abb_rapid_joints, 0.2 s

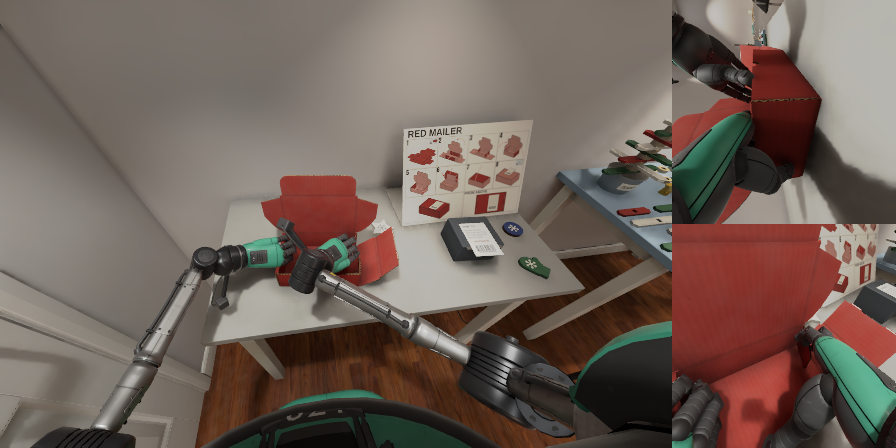R joints 21 12 -54 97 -21 -91 119, 464 -29 58, 38 25 -89, 53 -85 -1, 96, tips 15 -37 105, 21 130 107, 4 131 108, -13 130 104, -31 125 83. L joints 13 16 -16 80 79 -53 -131, 518 79 29, 71 -29 -64, 27 95 -13, 4, tips 13 -39 123, 21 -58 123, 3 -58 124, -12 -59 121, -28 -60 109. Torso joints 332. Base. Head -8 46. Camera 92 -11 607, 66 -10 -75, -14 -99 1
T_ROB_R: MoveAbsJ [21.2,12.0,-54.2,97.3,-20.8,-90.8,119.2], vmax, fine, tool0;
T_ROB_R: g_MoveTo 96.0;
T_ROB_R: Set_thumb [14.9,-37.2,104.9];
T_ROB_R: Set_index [20.7,129.6,107.0];
T_ROB_R: Set_middle [4.1,130.7,107.8];
T_ROB_R: Set_ring [-12.7,130.3,104.3];
T_ROB_R: Set_little [-30.7,125.1,83.2];
T_ROB_L: MoveAbsJ [13.0,16.2,-16.3,79.9,78.9,-53.2,-131.4], vmax, fine, tool0;
T_ROB_L: g_MoveTo 4.1;
T_ROB_L: Set_thumb [13.5,-38.9,123.4];
T_ROB_L: Set_index [21.0,-57.8,122.8];
T_ROB_L: Set_middle [3.4,-58.1,124.3];
T_ROB_L: Set_ring [-12.4,-58.9,121.5];
T_ROB_L: Set_little [-28.0,-59.9,109.4];
Set_torso [331.9];
Set_base [0.0,0.0,0.0];
Set_head [-8.0,46.0];

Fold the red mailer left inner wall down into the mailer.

T_ROB_R: MoveAbsJ [21.8,11.0,-55.4,94.1,-22.9,-90.6,120.2], vmax, fine, tool0;
T_ROB_R: Set_thumb [9.5,-30.2,110.8];
T_ROB_R: Set_index [20.6,130.1,106.1];
T_ROB_R: Set_middle [0.4,136.3,105.2];
T_ROB_R: Set_ring [-10.7,125.3,108.3];
T_ROB_R: Set_little [-29.8,125.3,83.0];
T_ROB_L: MoveAbsJ [13.6,14.7,-16.2,75.8,81.0,-53.1,-137.1], vmax, fine, tool0;
T_ROB_L: g_MoveTo 0.0;
T_ROB_L: Set_thumb [19.3,-70.2,106.6];
T_ROB_L: Set_index [20.5,-48.1,118.9];
T_ROB_L: Set_middle [4.3,-51.8,121.7];
T_ROB_L: Set_ring [-11.9,-54.3,119.6];
T_ROB_L: Set_little [-27.4,-59.1,108.5];
Set_torso [330.7];
